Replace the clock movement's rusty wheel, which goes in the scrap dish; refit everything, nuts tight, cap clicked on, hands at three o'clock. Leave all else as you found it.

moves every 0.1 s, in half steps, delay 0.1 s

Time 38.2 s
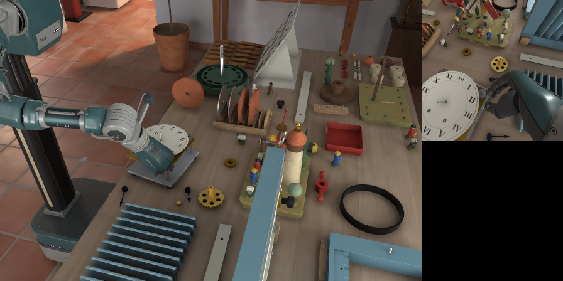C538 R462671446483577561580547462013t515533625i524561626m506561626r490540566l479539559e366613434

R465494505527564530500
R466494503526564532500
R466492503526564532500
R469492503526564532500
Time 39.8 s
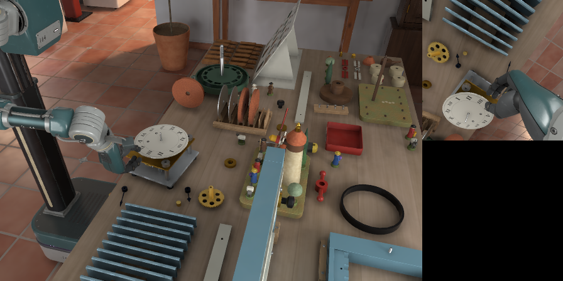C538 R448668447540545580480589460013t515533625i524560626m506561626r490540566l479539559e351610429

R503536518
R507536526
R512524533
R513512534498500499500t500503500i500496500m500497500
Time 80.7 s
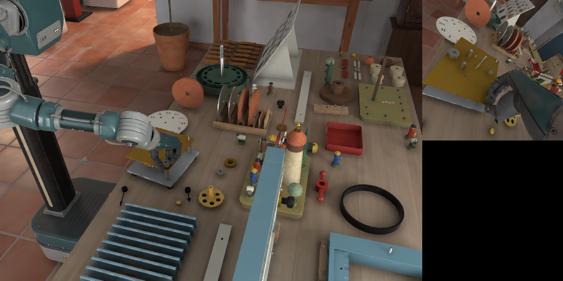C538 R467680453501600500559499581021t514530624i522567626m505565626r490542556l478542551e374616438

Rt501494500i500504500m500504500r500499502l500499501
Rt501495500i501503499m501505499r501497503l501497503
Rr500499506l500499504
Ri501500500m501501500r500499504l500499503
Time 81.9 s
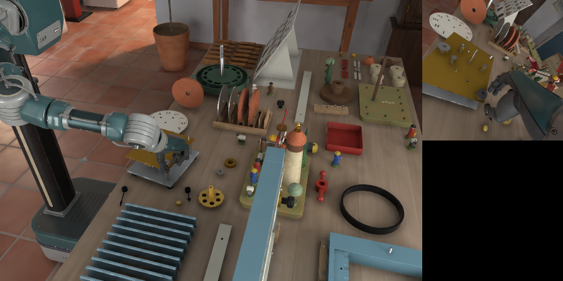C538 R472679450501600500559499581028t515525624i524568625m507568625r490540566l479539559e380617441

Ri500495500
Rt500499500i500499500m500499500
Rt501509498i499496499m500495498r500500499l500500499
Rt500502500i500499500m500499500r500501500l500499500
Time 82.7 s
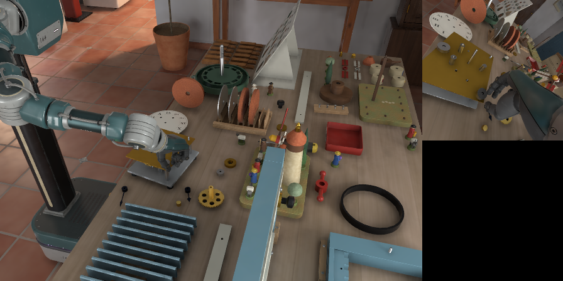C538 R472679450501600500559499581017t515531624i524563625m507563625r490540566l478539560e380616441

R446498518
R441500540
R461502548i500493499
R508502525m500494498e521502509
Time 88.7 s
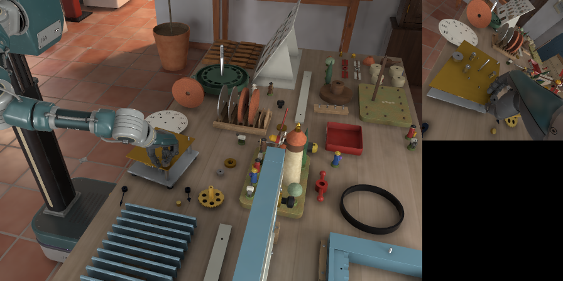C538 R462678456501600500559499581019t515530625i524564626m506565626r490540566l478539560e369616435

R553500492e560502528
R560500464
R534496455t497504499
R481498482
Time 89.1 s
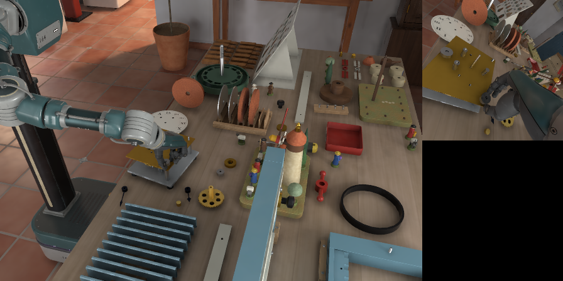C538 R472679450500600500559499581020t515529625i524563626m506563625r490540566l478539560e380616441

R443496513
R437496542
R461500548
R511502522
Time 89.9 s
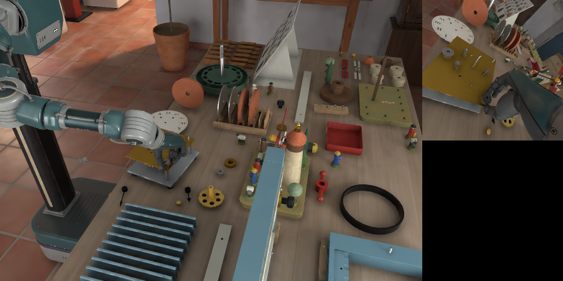C538 R472679450501600500559499581019t515530624i524563626m506563625r490540566l478539560e380617441

Rt500501500
hold
hold
hold
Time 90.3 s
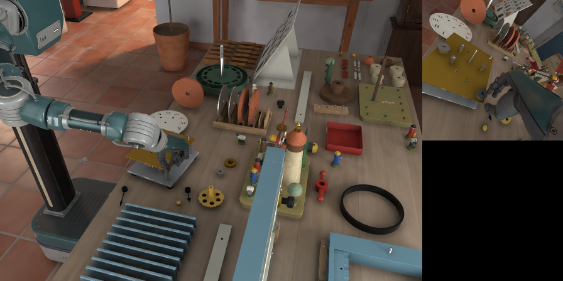C538 R472679449501600500559499581018t515530625i524563626m506563625r490540566l478539560e380617441

hold
R500500503
hold
hold
R484498510i500501500m500501500e489494491
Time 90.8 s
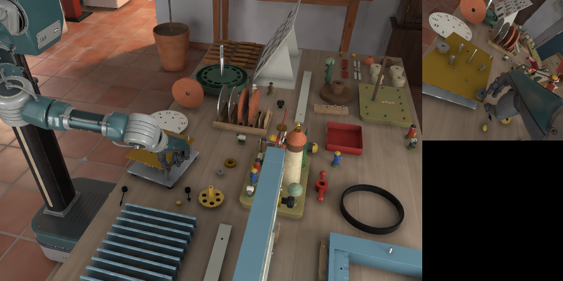C538 R472679450501600500559499581018t515530625i524563626m506563625r490540566l478539560e381617441

R470500517t500495500i500506500m500505500
R469498519500500500500
R476500517m500504500
R488500511
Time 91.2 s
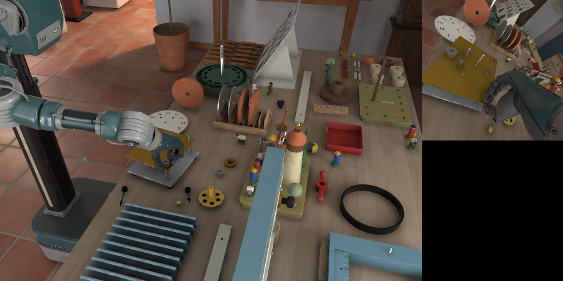C538 R467679453501600500559500581028t515525625i524569626m506569625r490540566l478539560e375616438

hold
hold
Rt500506500i500494500m500495500
hold
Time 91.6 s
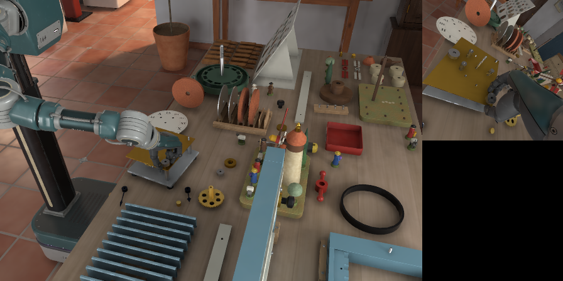C538 R467679453501600500559500581023t515528625i524566626m506566625r490540566l478539560e375616438

Rt500506500i500494500m500495500
Rt500502500i500498500
Rt501504499i499496499m500498499r500500499l501500499
Rt501509497i499494498m500496498r500500497l501500497
Rt501512496i499493497m500495497
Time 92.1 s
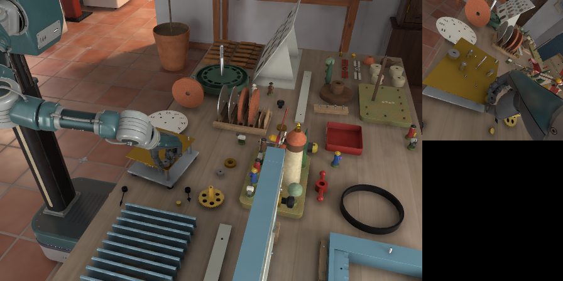C538 R467679453501600500559499581019t515530624i524564626m506564625r490540564l479539558e375616438

Ri499493498r500500497l501500497
Rr500500497l500500497
Rr500500497
Rr500500497l500500498
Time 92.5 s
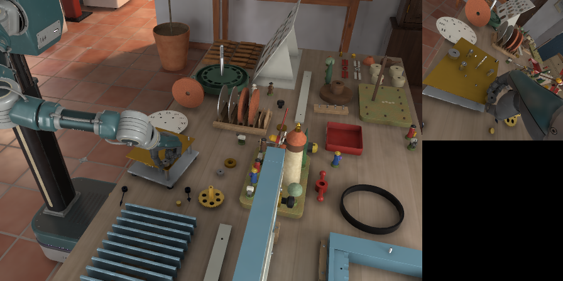C538 R467679453501600500559499581018t515531624i524564626m507564625r490540561l479539555e375616438

Rr500500497l500501498
hold
Rm499495499r500501498l500501498
hold
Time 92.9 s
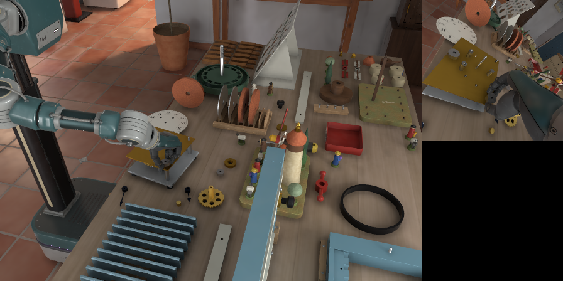C538 R467679453501600500559499581018t515531624i524564626m506564625r490540558l479540553e375616438

R499496502
Rr499501499l500501499
hold
hold
R499496502r500501499
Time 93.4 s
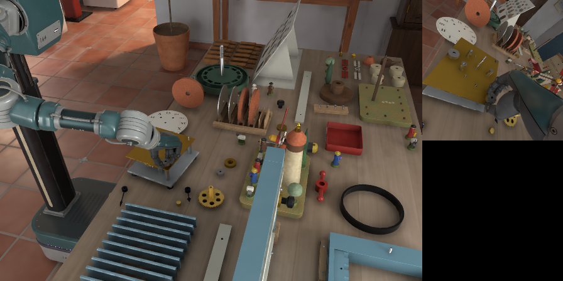C538 R467679453501600500559499581018t515531624i524564626m506564625r490541557l478542551e375616438

R497492503
R497488503
R497488503
R499492502
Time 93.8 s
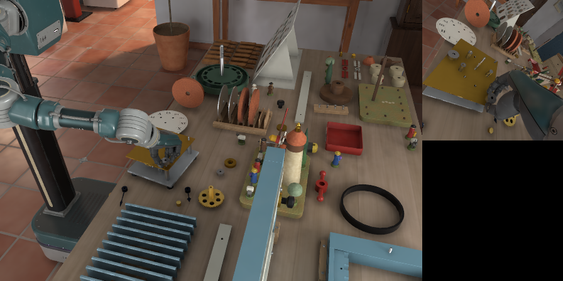C538 R467677453501600500559499581018t515531624i524564626m506564625r490542556l478542551e374616437

hold
R497496503
hold
hold
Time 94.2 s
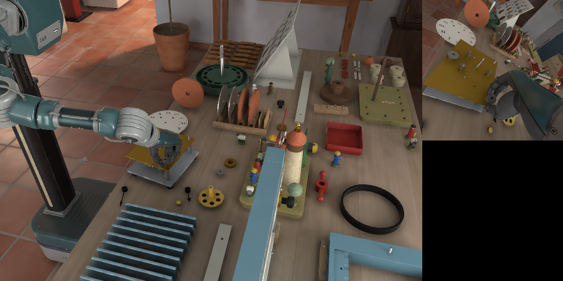C538 R467677453501600500559500581018t515531624i524564626m506564625r490542556l478542551e374615437

hold
hold
R499500504
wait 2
R497498503
hold
R497496503
R497482503
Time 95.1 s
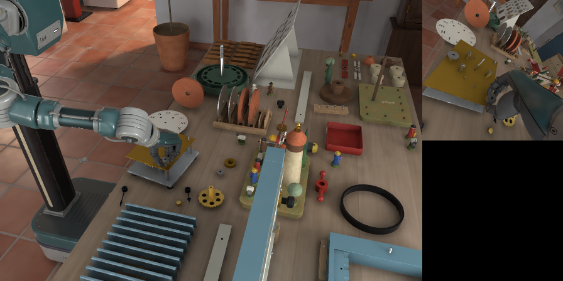C538 R467677453501600500559499581018t515531624i524564626m506564625r490542556l478542551e374616437

R493466499500498500500
R476468488500488500500
R453484475500478500500
R429510460500466500500
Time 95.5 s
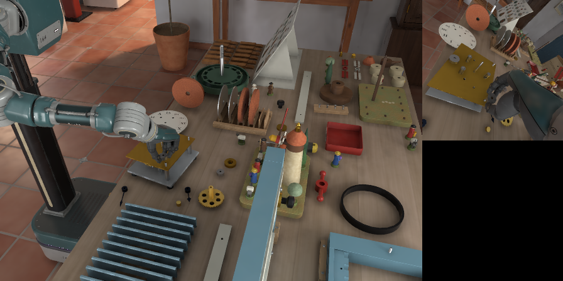C538 R462672450501600500552500585018t515531624i524564626m506564625r490542556l478542551e371614435

R413532452500458500500e468504489
R405544448500456500500t501509497i498492497r500501499
R405544448500454500500
R407544450499454502500
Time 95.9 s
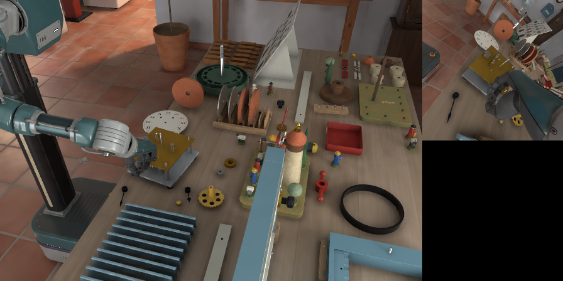C538 R445679440501600500526499597018t514530624i524564625m506563625r490543556l478542551e363615433

R411544451499456502500
R429548460499466502500
R452550474500476500500
R475548490
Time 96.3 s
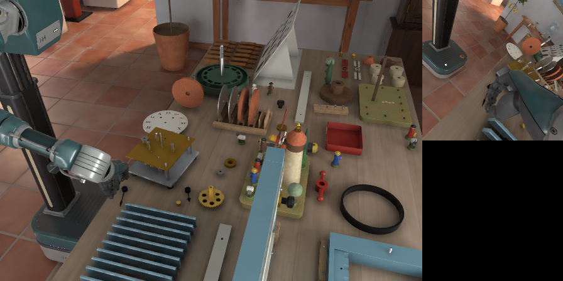C538 R427691429501600501496499600018t514530624i523563625m506563625r490543556l478542551e360618433

R490542500499496502500
R497534503
R500526503t501509498i500495499m501498499e519508508
R499514502t500503500i500498500m500499500
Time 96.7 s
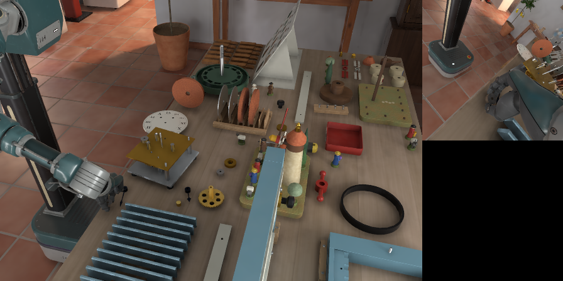C538 R426699429500600501494499600018t514530624i523563625m506563625r490543556l478542551e362621435

Rt500499500i500501500m500501500
Rt500499500
Rt500498500i499502500m500502500
Rt500498500i500502500m500503500
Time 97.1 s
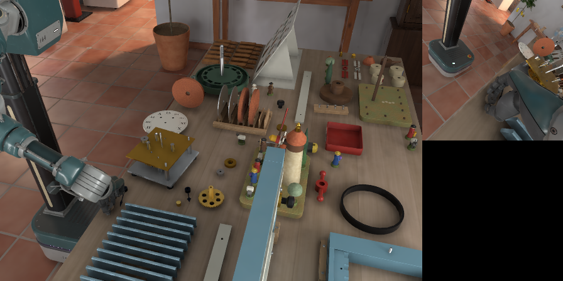C538 R426700429500600500494500600022t514528624i524565625m506564625r490543556l478542551e363621435

Rt500497500i500504500m500504500
Rm500504500r500498502l500499501
Rt501498500r500499503l501497503
Ri500501500r500500505l501498505
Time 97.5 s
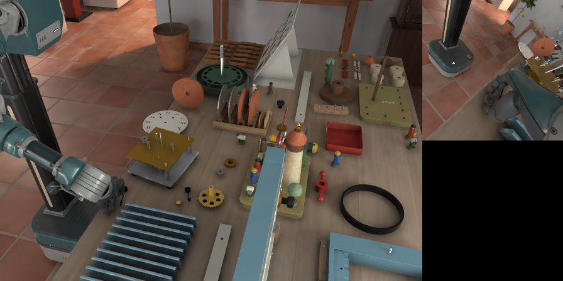C538 R426700429500600500494500600029t514525624i523569625m506569625r490542557l478541552e363621435

Rt501499500i500501500r500499506l500499503
Rr500499503l500500502
Rr500500502l500500502
Rr500500502
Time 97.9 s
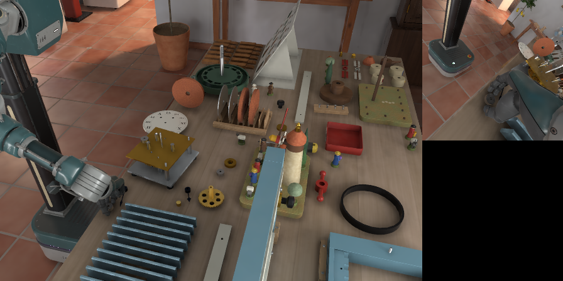C538 R426700429500600500494500600030t515524624i523570625m506570625r490541564l478539557e363621435

hold
R499494504r500500502l501500502
R499478504r500500502
R499460504l500500502
R501444514500506500500t500505499i500498499m500498499r500499500l500500501
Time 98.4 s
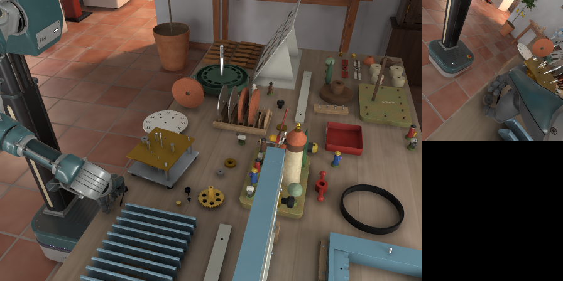C538 R426696429500600500494500600030t515524624i523570625m506570625r490541566l479539559e361619434

R510436532500512500500t500499500i501500500m501500500r500499500
R522436562500524500500t500503500i500499500m500498500
R535442590500536500500t501506499i500497500m500497499r500501498l500501498
R539446607500542500500t500499500i500500501m500501500r500500501l501500500
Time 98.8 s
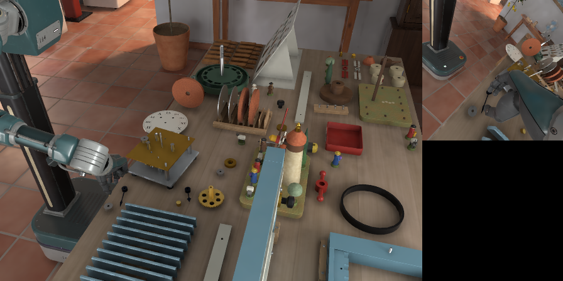C538 R432681444500600499515500599023t516529623i524567625m506567624r490540565l478539558e355614431

R542444612501544498500m500502501r500500501l500500501e485478493
R541444614501546498500i500502500m500502501
R541446614500546500500
R541448611500544500500
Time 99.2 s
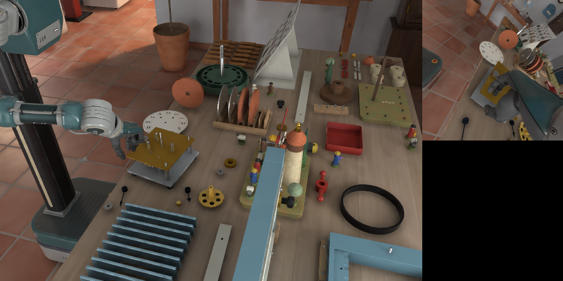C538 R440671465500600499543501590029t515525624i524569625m506569625r490540566l478539560e353610430

R540454603501540498500
R528484577503530500500
R515514548503520500500
R505530522500510500500
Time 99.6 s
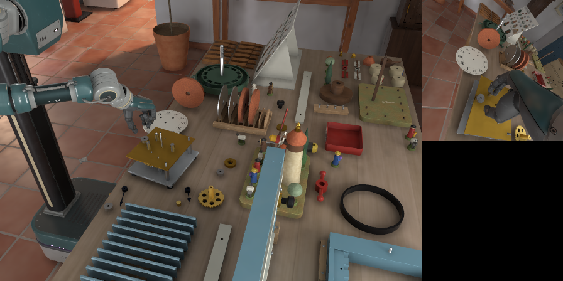C538 R447667482500600500563500578029t515525624i524569625m506569625r490540566l478539560e358611431

R499530507e506504502
R499518502
hold
hold
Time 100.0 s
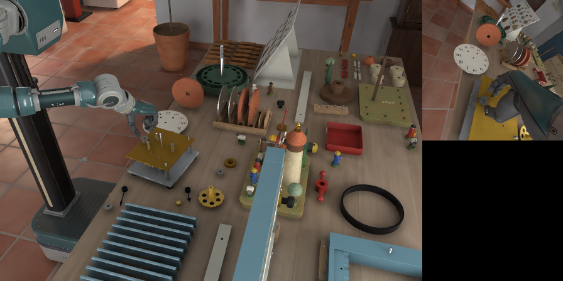C538 R447671482500600500564500577029t515525624i524569625m506569625r490540566l478539560e359611431

R497516503
R496532505t500502500i500498500m500497500
R496538505t500504500i500495500m500495500
R497534503m500495500
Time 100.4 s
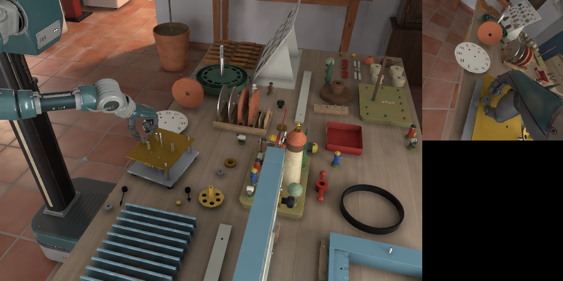C538 R447677483500600500564500577025t515527624i524567625m506567625r490540566l478539560e359613432

R499520502t500503501i500495500m500495500
Rt500503501i500495500m500499500
Rt500499500i500499500m500499499
Rt501512496i499495498m500493497r500500499l501500499
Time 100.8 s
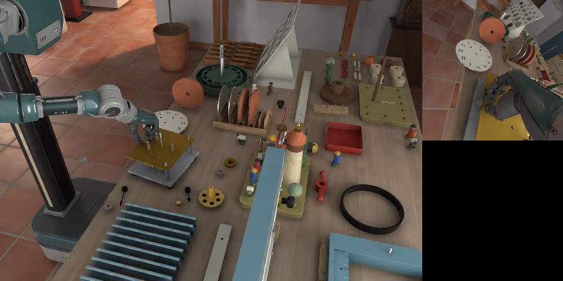C538 R447679483500600500564500577021t515528625i524563626m506564625r490540566l478539560e359614432

Rt502523491i498490496m499487495r500500497l501500497
Ri498489496
Rt502522492i498489496r500500497l501500497
Rt502521493m500488495r500500497l501500497
R497498503500494500500r500500497
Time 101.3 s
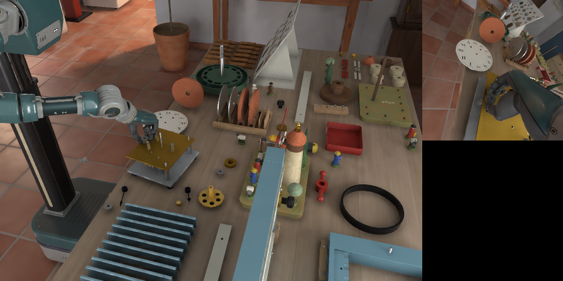C538 R447679483500600500564500577017t516531624i524562625m505563625r490540562l479539556e359614432

R499498502500462500500t502522492i498488496r500500497l500500498
R499498502500430500500t502523491m500487494r500500497l500500498
R499498502500412500500t501525490i498486496m500486494l500500498
R500498503500406500500t501526490r499501498l500501498e574512532
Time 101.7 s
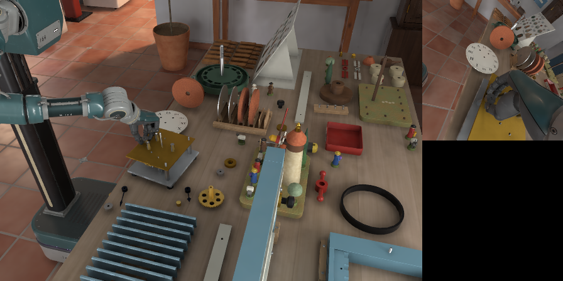C538 R447679482500600500533500594016t516531624i524563625m505563625r491540559l479539553e367617435

R500498503500430500500i498486495
R497498503500468500500t502528488i497485494m500485493
R497498503t502530487i497484494m500484493r500501499l500501499
R499498502500500500500
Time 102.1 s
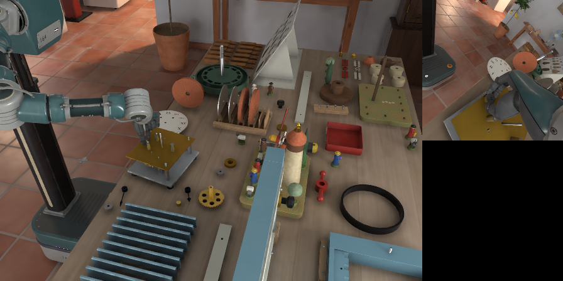C538 R447679482500600501493499600016t516531624i523562625m505563625r490541557l479540552e374618438

Ri498485494r500501499l500501499
Rt501527489i498486495m500485494
Rt500513496i499494498m500493497
R498498499t500499500i499500500m499500500
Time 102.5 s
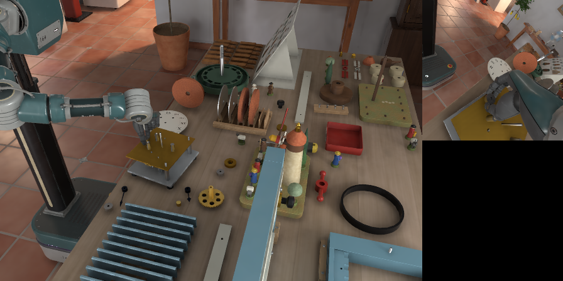C538 R447679482500600501493499600017t515531624i524562625m506563626r490542556l478542551e374618438

R497496500500490500500i499501500m499501500l500499500
R497494503500474500500t500498500i499501500m500501500
R480496502500476500500t500498500i500501500m500501500
R457498499t500496500i500503500m500503500
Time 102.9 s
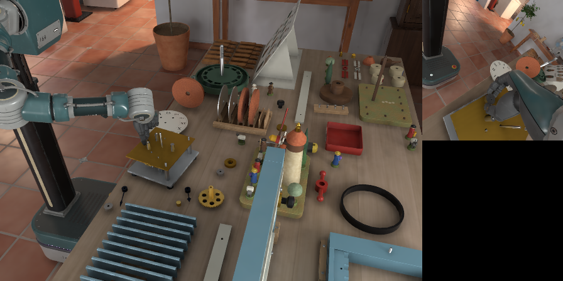C538 R444679482500600501480499598022t515528624i524565625m506566626r490542556l478541551e376618439

R458500497t500496500i500504500m500504499r500498503l501500502
R480498499t500497500m501503499r500499506l501499505
Ri500502500r500499505
Rt500501500i500499500m501499500r500500507l500499506
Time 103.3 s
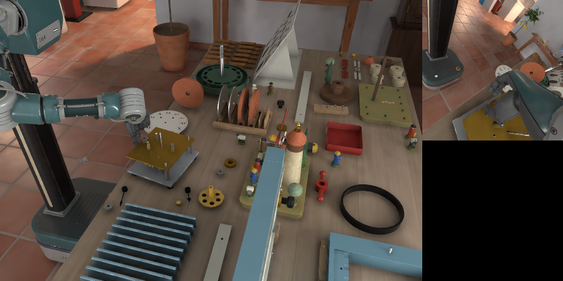C538 R440679481500600501480499598029t515525624i524568625m506569625r490540561l479540555e372618437

Rt500505500i500495500m500496500
Rt500504500m500496500
R497500503498498499500t500504500i500497500m500496500
Rt500505499i500497499m500497499r500500499
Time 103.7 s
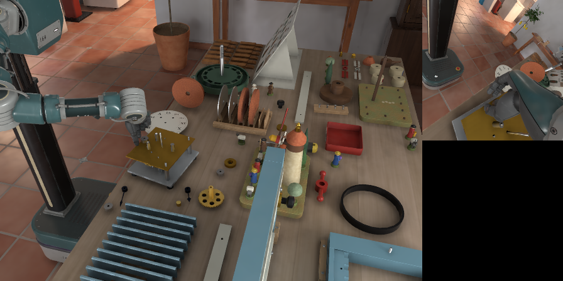C538 R440679482500600500479500598020t515529624i524563625m506564625r490540566l478539559e372618437

R499498502500500500500t500499500i501500500m500500501r499500500
R500498503t500503499i500498499m500498499r500501500
R514498514t501512497i499494498m499494498r500501498l501500498
R534500531t500498501i500501500m500499500r501500500l501500500
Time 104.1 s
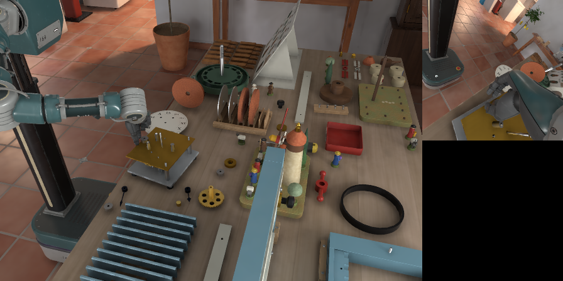C538 R442679482500600501480499598012t516534623i524560624m506562624r490541565l478539559e373618438

R554500526t499496501m500502501r500499501e554502529
R565498506t494494502
R539498488t490498501l500500501
R486500476t490503499
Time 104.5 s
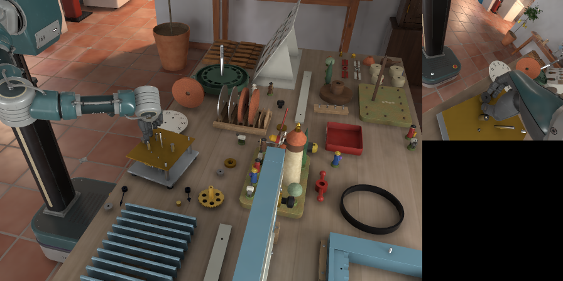C538 R452679484500600501480499598020t516528625i524563625m506563625r490540566l479539559e382618443

R439498476t497502499
R420498491i500498500
R459500513t503499500
R519502534
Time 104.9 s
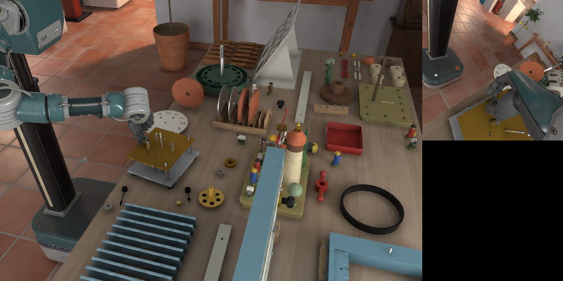C538 R441679482501600501480499598019t513530624i524564625m506564625r490540566l479539560e372618437

R560500531e560502531
R569498507t500501500
R534498487
R479500472t496505500
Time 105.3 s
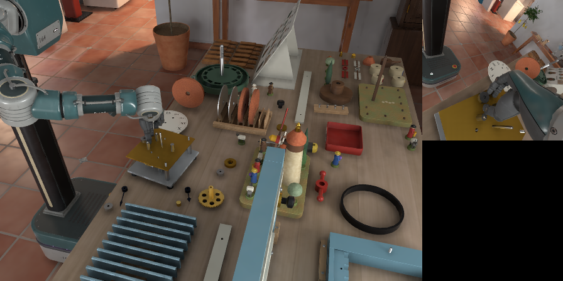C538 R452679483500600501479499598019t515530624i524564626m506564625r490540566l479539560e383618443

R438498475t499501500
R421500492
R460500514t502499500
R519500534
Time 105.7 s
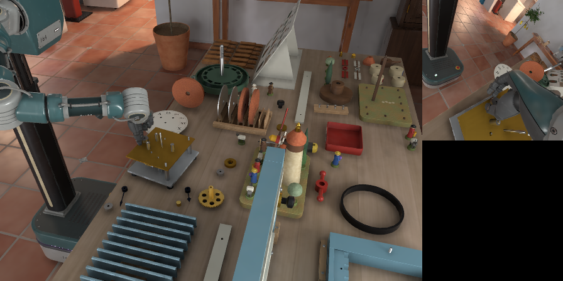C538 R441679482501600501480499598019t514530624i524564626m506564625r490540566l479539560e372618437

R561500529e561504532
R567500506
R533498488
R479498472t495504499
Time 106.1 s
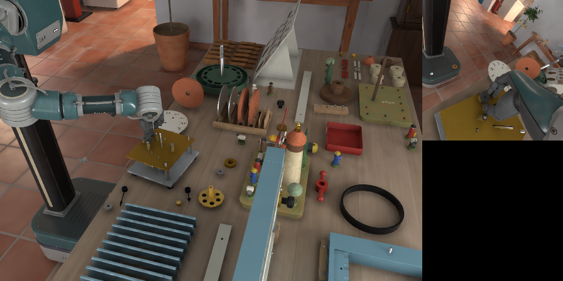C538 R452679484500600501480499598020t516529625i524564626m506564625r490540566l479539560e382619443

R439496476t499501500
R424500492
R460500514i499496499
R517500532
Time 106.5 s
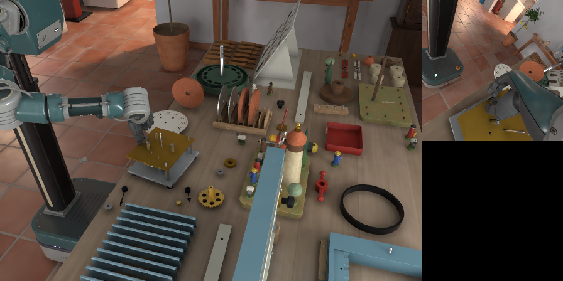C538 R441679482501600501480499598019t515530624i524564625m506564625r490540566l479539560e372618437

R560500531e560502531
R568500509
R534498489
R480498471t496505499
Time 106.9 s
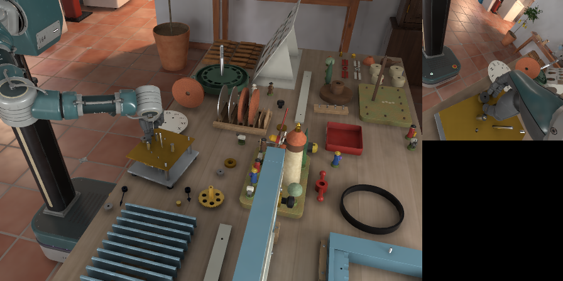C538 R452679484500600501480499598020t515529625i523563625m506564625r490540566l479539560e383618443

R439496473t499501499
R421500492t501499500i501498499
R460500514i501496499
R519500534i500499500
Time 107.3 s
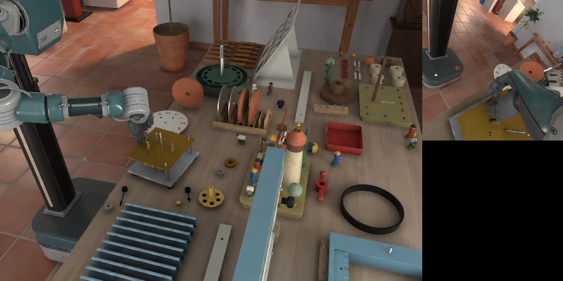C538 R441679482501600501480499598019t515530624i524564625m506564625r490540566l479539560e372618437

R560500531e557504531
R566500508e559498533
R534498487t492506499
R482498472t496505499
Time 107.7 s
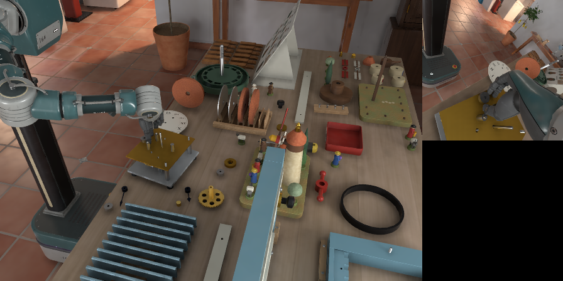C538 R452679484500600501479499598020t515529625i523563625m506564625r490540566l479539560e383618443

R439498476t499501500
R423500494t501499500
R460500514
R517500532
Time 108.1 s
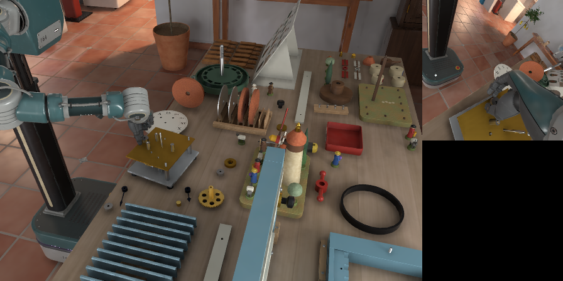C538 R441678482501600501480499598019t515530624i523563625m506564625r490540566l479539560e372618437

R558500530
R566500508
R534498489t492505499
R482498472t496505499e483490486
